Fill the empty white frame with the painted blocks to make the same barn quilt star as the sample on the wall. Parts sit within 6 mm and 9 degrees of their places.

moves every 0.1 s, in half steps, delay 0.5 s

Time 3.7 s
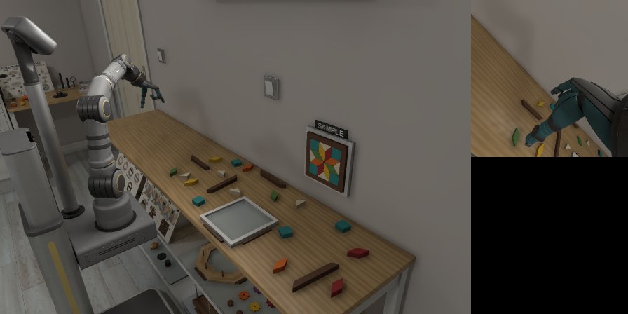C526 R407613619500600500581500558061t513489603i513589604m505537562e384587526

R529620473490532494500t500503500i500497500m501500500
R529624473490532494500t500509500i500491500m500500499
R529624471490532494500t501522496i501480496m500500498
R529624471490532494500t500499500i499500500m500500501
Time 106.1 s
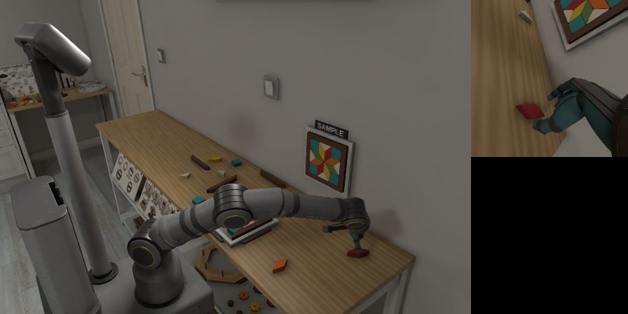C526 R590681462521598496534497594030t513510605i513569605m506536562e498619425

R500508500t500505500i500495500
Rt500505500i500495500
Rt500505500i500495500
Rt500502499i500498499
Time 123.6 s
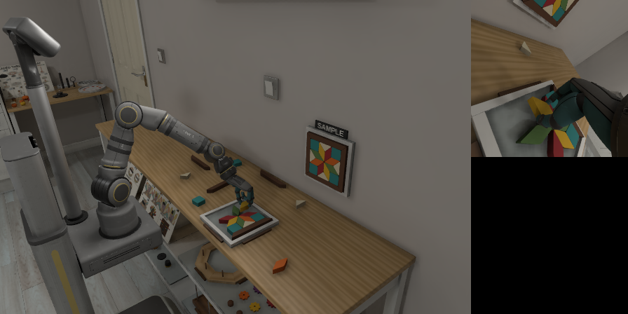C526 R505680519503600498585496447014t513520605i512556606m505537555e412594529

R500506504
R500514504
R500520502
R500524500
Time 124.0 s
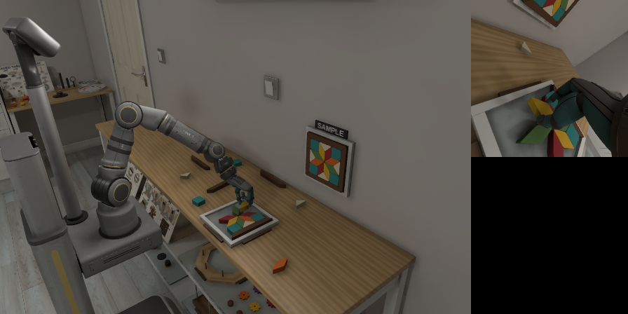C526 R505680519503600498585496447014t511520605i512556606m505537555e412594529

R500524500
R500520500
R502514500502500500500
Rt502507499
hold
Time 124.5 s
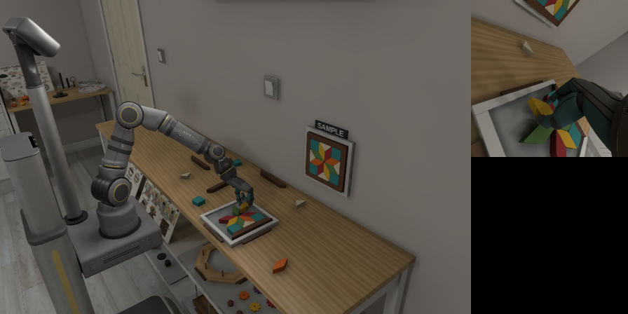C526 R504681520503600498585496448014t511520605i512556606m505537555e412595530

hold
R500500498t500505499i501494499
R500502498t500502500i501498500
R500502500t499499500i500501500
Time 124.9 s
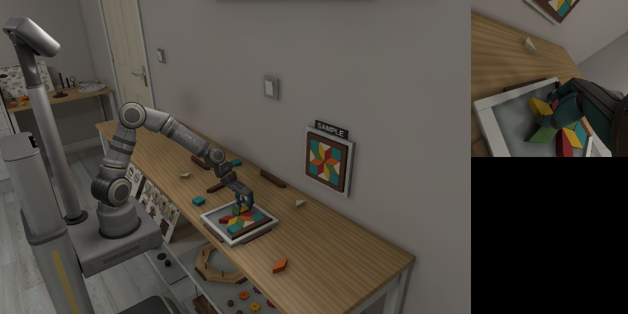C526 R504685520503600498585496447014t511520605i512556606m505537555e414596532

Rt500499500i500501500
R504500504t500498500i500502500
R506500508t500497500i500502500
R512500516t500495500i500506500m500500501
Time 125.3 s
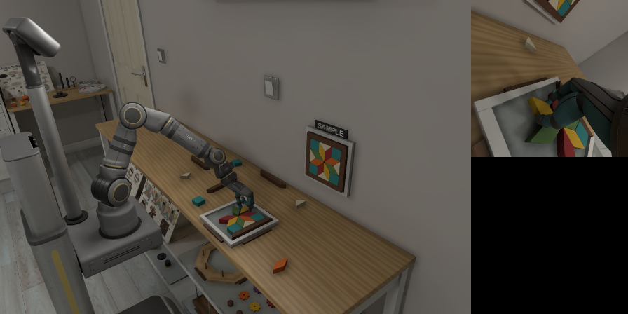C526 R505685520503600499585497447014t512520605i512556606m505537555e414596532

R515500524t501498499i500504499m500499504
R515500524m500500505
R514498520t501501500m500500505
Rt500501500
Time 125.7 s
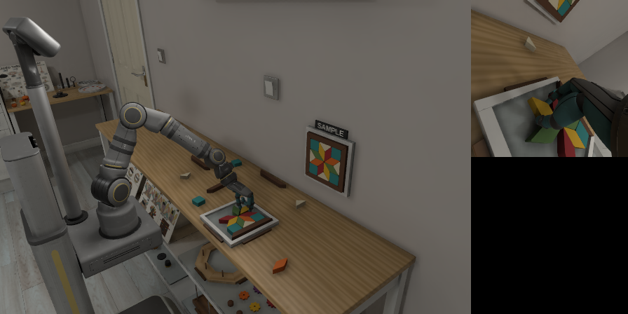C526 R504686520503600499585497447017t512518605i513558606m505537555e414596532

hold
R500500502m500500501
Rm500500501
hold
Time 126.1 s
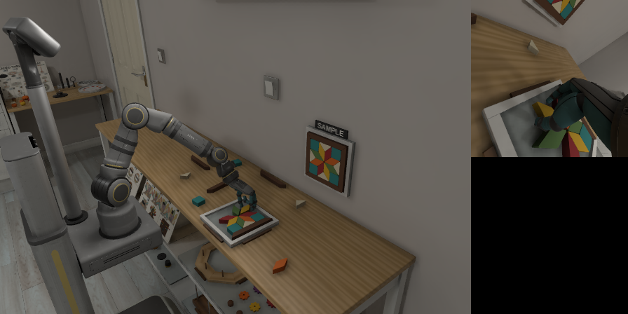C526 R507686523503600499585497447022t512515604i513562605m505537558e415597533

Rm500500501
Rt500505500i500496500
hold
Rt500505500i500496500
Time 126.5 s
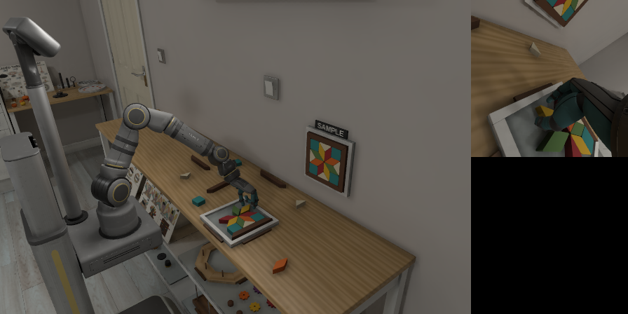C526 R507685525503600499585497447021t513516604i513563605m505537561e416598534

Rt500504500i500496500
Rt500503500i500496500
Rt500501500i500499500
Rt500505499i500495499m500500499
Rt500501500i500499500m500500501
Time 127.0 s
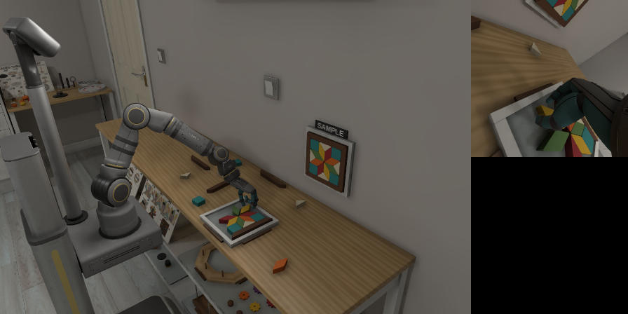C526 R507685525503600499585497447017t513519604i513560605m505537562e416598534

Rt500504499i500495499m500500499
Rt500499500i500500501m500500501
Rt500502500i500498500m500500499
Rt500498500i500502500m500500501
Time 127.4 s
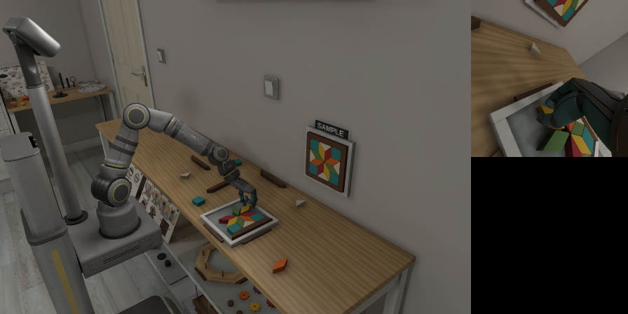C526 R507685525503600499585497447009t513524604i513555605m505537562e416598534

Rt500499501i500501500
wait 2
R498500494
R494500488
R490500484
R490500482
R490498484
R492500484
R494500490
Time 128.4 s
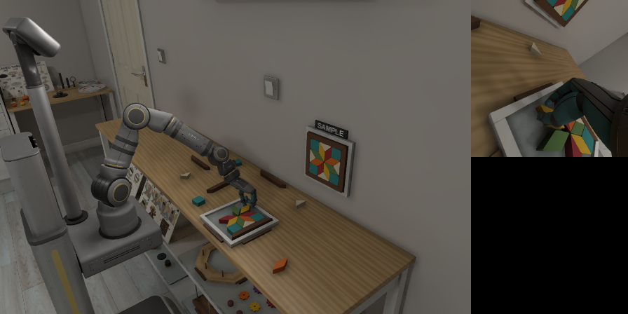C526 R507685525503600499585497447009t513524605i513555605m505537563e416598534

R496500494
hold
hold
hold
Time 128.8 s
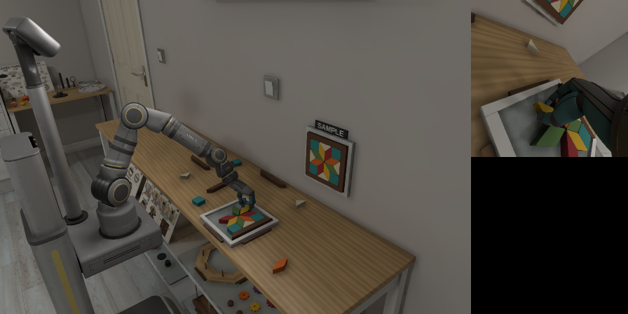C526 R505685522503600499585497447009t513524605i513555605m505537563e415597533

hold
hold
R504498502t500495500i500504500
R504496504t500490500i500510500
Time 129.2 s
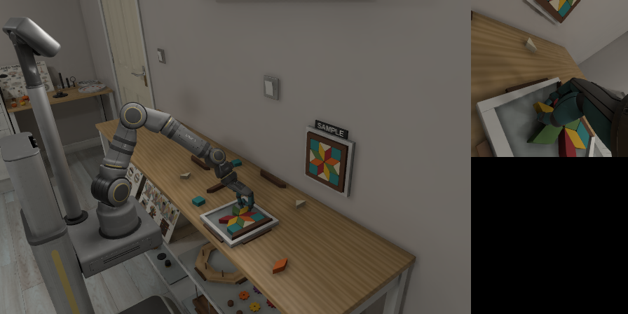C526 R505685521503600499585497447009t513524605i513555605m505537563e414596532

R504488504t500486500i500513500
R502480502
R504470496
R506464488500502500500
R511464470
R517466450500506500500
R526478423500508502500
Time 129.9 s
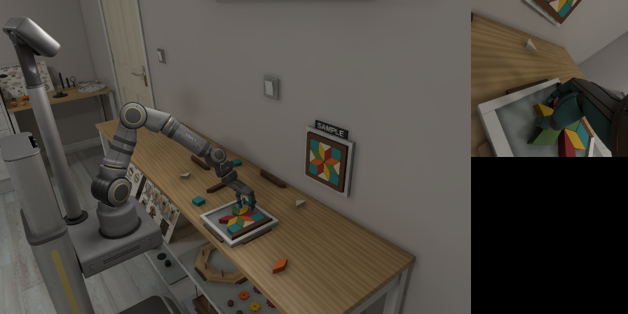C526 R505685521503600499585497447025t513514605i513565605m505537563e414596532

R532488403500510500500
R539496385498510500500
R541498377498512500500
R543500373498512500500
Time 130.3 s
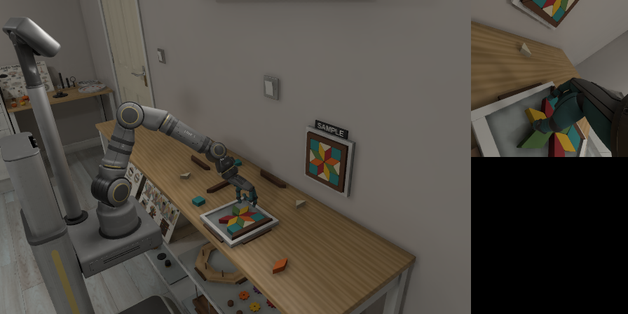C526 R506679519503600499585497447030t513510605i513568605m505537563e413595529

R543500371500512500500
R543500371500512500500
R541500371500512500500
R541500371498512498500
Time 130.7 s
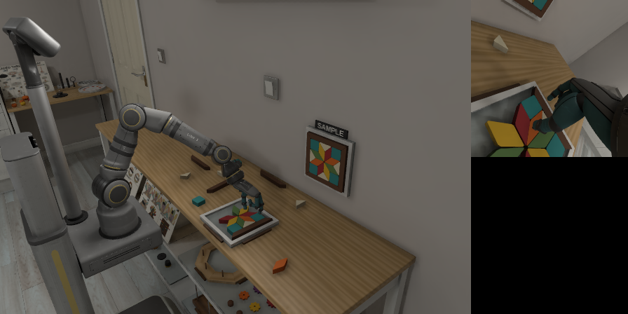C526 R512677503503600498582497442030t513510605i513568605m505537563e417595525

R541500373498512498500
R541500381498512498500
R537502393500510500500
R528510415500508500500
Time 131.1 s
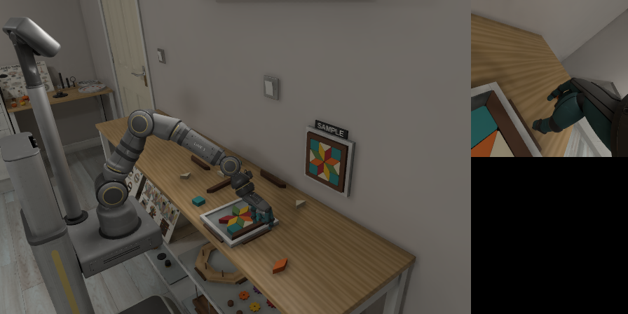C526 R519677481502600498577497437030t513510605i513568605m505537563e426598518

R519518438500506498500
R511522468
R504518486498502498500
R502512498
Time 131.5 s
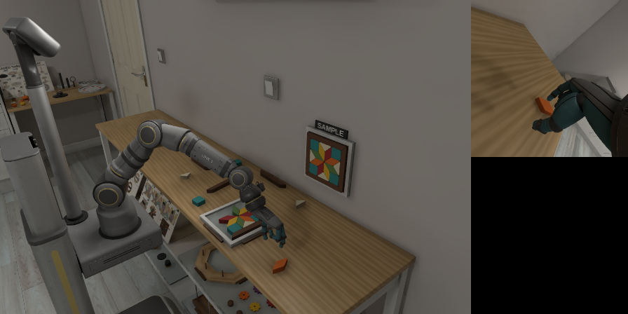C526 R526677460502600497573497431030t513510605i513568605m505537563e435605509

R500508500
hold
hold
hold
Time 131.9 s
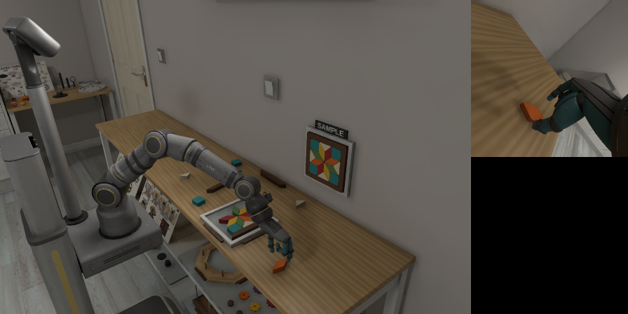C526 R529680451502600498570497429030t513510605i513568605m505537563e441611503

hold
hold
hold
hold
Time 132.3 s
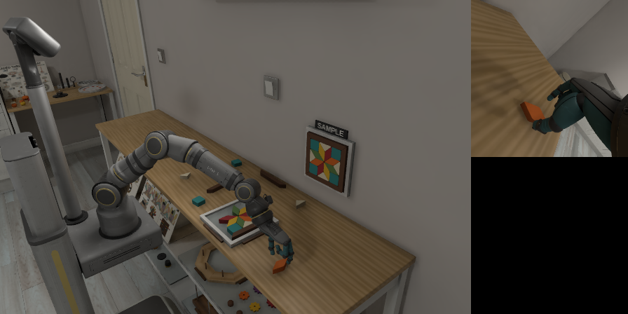C526 R529681450502600497570496429030t513510605i513568605m505537563e441611503

R500498502
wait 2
R500512502t500505500i500495500
R500526502502500500500
R500536502i500495500
R500534502t500505500i500495500
R500524500t500505500i500495500
R500516500t500505500i500495500
Rt500505500i500495500
Rt500506500i500495500
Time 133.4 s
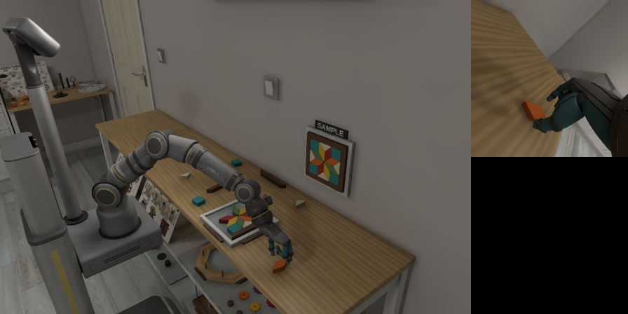C526 R529682451502600497570496429026t513513605i513565605m505537563e442612503

Rt500506500i500495500
Rt500504499i500497499m500500499
Rt500507498i500494498m500500497
hold
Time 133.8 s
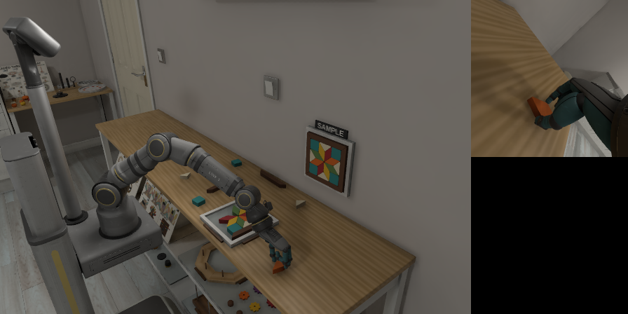C526 R529687451502600498570497429018t513518605i513560605m505537563e443613503

Rt500509498i501491498m500500497
Rm500500497
R500494502
R500486502
R500476502m500500497
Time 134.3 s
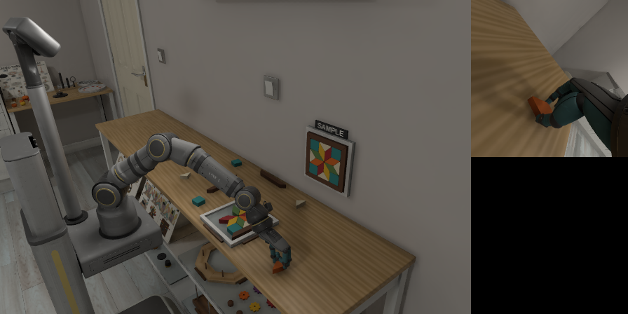C526 R529688451502600498570497429014t513521605i513557605m505537562e443613503

R498466506500502500500
R492460514500508500500
R485458526500514500500
R475462539500524500500
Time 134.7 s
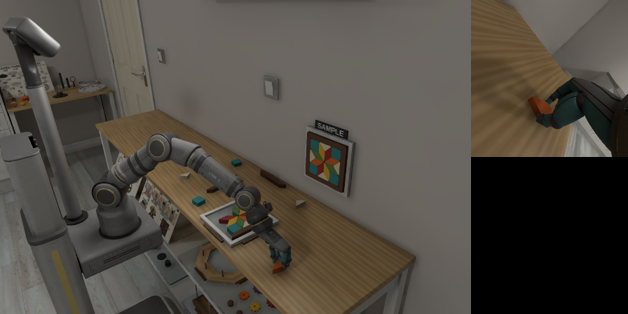C526 R529688451502600498570497429013t512521605i513557605m505537558e443613503

R467468555498532500500
R458478569498540500500
R454486577498544502500
R450494581500546502500
